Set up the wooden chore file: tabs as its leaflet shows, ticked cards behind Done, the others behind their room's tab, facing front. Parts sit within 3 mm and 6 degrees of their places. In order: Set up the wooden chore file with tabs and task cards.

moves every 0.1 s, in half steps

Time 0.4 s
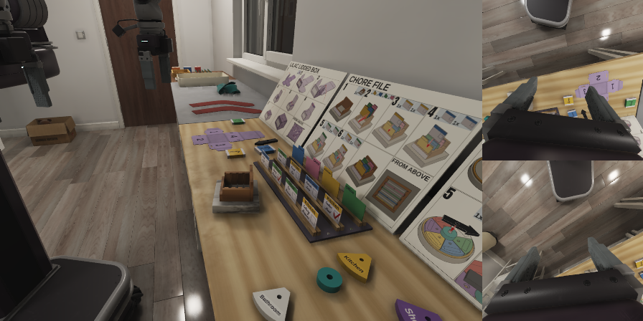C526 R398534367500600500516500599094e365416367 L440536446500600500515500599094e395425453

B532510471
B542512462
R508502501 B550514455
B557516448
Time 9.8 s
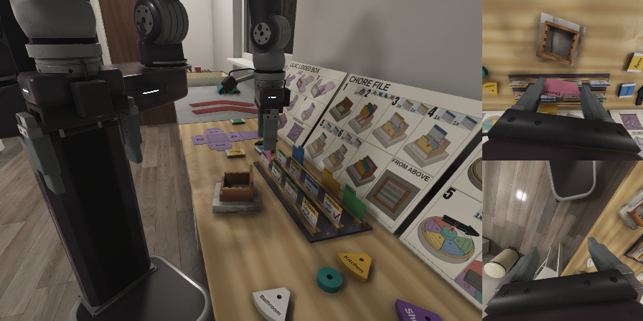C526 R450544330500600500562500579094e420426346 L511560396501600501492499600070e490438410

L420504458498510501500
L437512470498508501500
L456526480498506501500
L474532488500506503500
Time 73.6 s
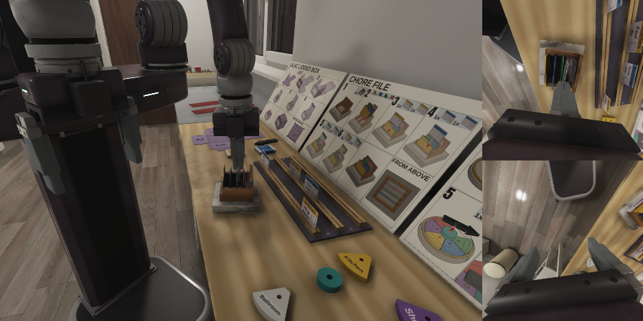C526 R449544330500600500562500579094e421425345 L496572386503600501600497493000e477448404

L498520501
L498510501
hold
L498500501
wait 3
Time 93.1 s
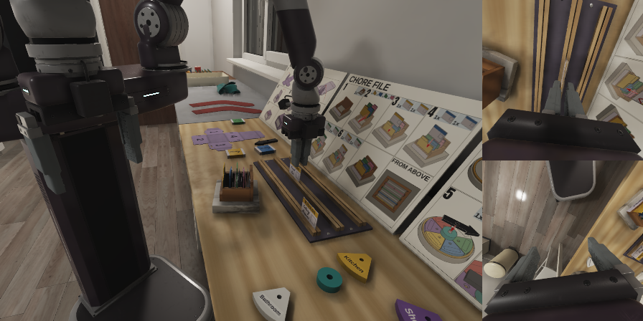C526 R449544330500600500562500579094e421425346 L537581408500600500596500527013e505461418

hold
hold
L497508500
L497516500
L497516500
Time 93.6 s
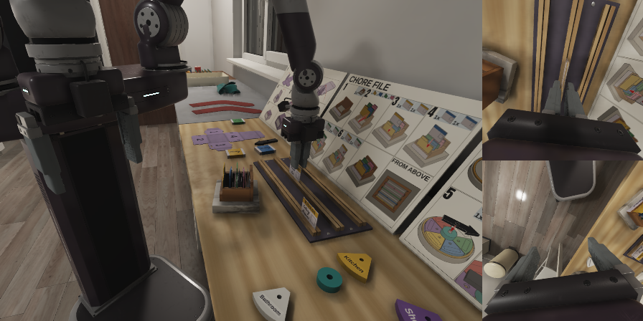C526 R449544330500600500562500579094e421425346 L537583408500600500596500527013e505463418

L500510500
hold
L497500500
L497498500500500500487
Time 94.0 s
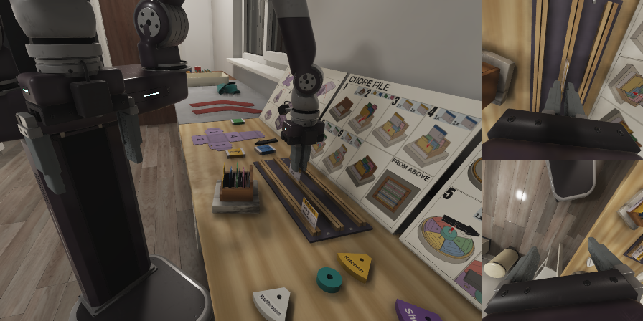C526 R450544330500600500562500579094e421425346 L537584408500600500596500527013e506464418

hold
hold
hold
hold
L498492501
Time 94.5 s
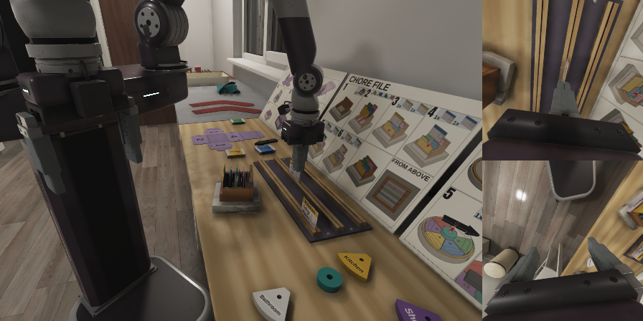C526 R450544330500600500562500579094e421425346 L537584408500600500596500527000e506464418

L498484501
L497470500
L497458500
L496444498498504501500
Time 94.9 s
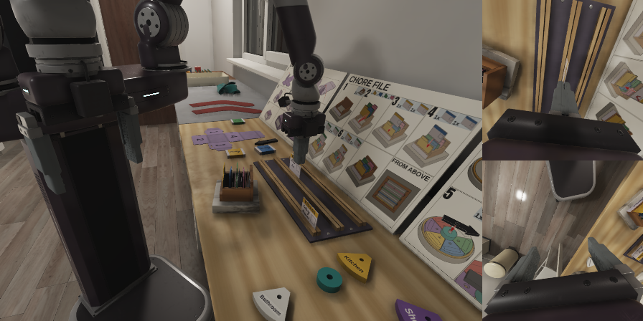C526 R450544330500600500562500579094e421425346 L536578408500600500596500527000e504460418

L489434496498508501500
L472426489500512500500
L453424479501516502500
L431438469500516503500
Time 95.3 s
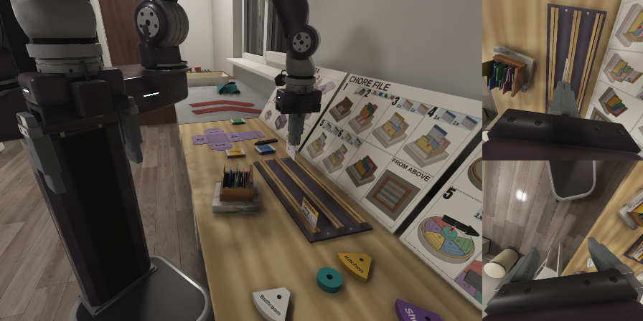C526 R449544330500600500562500579094e421425346 L530563405500600500598500518000e495448419

L417458461500516503500
L407480456500516503500
L406494454500518503500e448484479
L405500457498518504500e451488479
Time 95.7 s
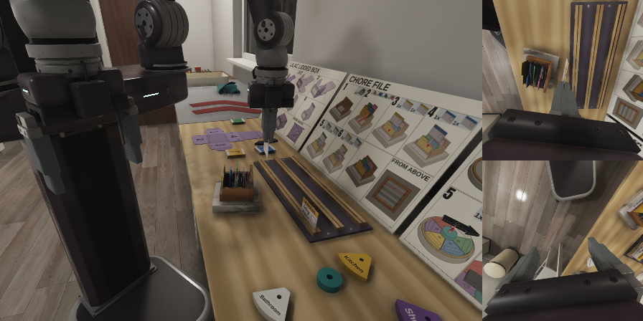C526 R450544330500600500562500579094e421425346 L512559396499600500600501506000e483441415

L410500459498516504500e456490480
L419500464498512504500e463492482
L433502471500510503500e470496483
L446502477500510503500e477498485
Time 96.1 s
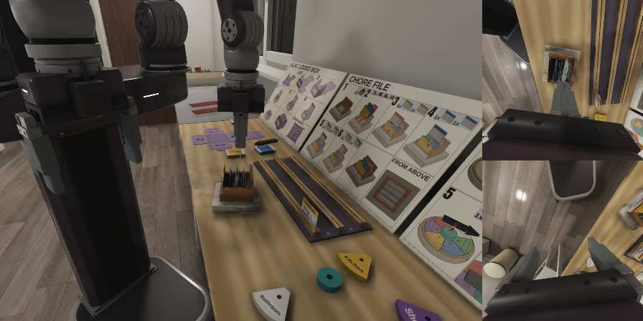C526 R449544330500600500562500579094e421425346 L496559389498600500600502497000e475440411

L457502481500508503500e484498487
L469504485498506504500e489502491
L478506490e493504492
L485506495498502501500e498504494
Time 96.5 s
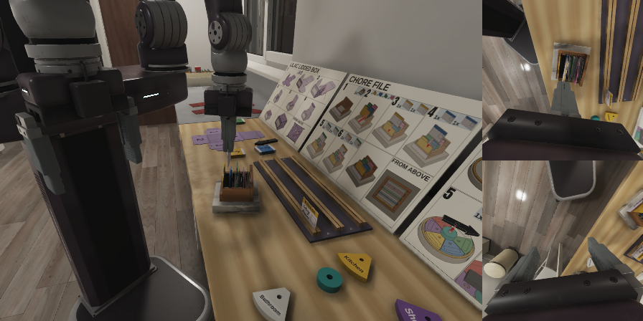C526 R449544330500600500562500579094e421425346 L491560386497600500600503494000e472440409

L490506498e499502496
Le500502497
hold
L500500500
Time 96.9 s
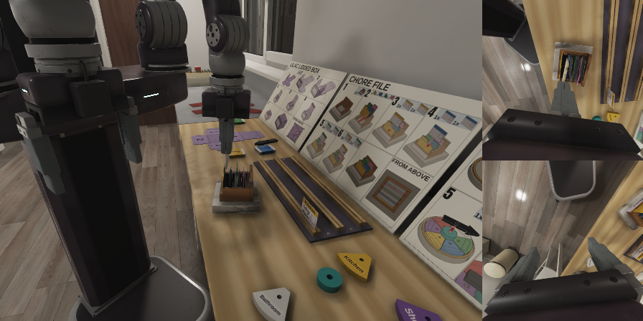C526 R449544330500600500562500579094e421425346 L490561385497600500600503493000e472440408

hold
hold
hold
L498510501
L498524501
